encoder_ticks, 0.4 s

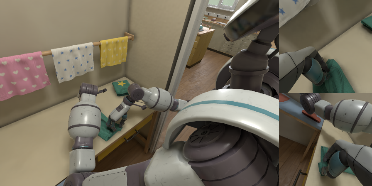R joints 41 26 -41 118 50 -78 -22, 514 40 823, 0 3 -100, 26 96 3, 20, tips 21 38 153, 30 78 155, 6 79 154. L joints 54 22 -38 96 18 -78 33, 776 84 825, -2 1 -100, -100 9 2, 0, tips 21 -42 152, 30 -61 154, 7 -60 152. Torso joints 493. Base. Camera 114 414 1526, 46 -64 -61, -75 -65 12
2514,2340,1587,3395,2614,1165,1803,20,21,38,153,30,78,155,6,79,154,2665,2301,1615,3141,2253,1158,2426,0,21,-42,152,30,-61,154,7,-60,152,493,0,0,2048

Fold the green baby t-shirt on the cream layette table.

2512,2340,1588,3392,2615,1169,1800,23,23,36,153,30,78,155,6,79,154,2677,2297,1619,3137,2270,1134,2420,42,21,-26,153,30,-89,154,5,-89,154,493,0,0,2048
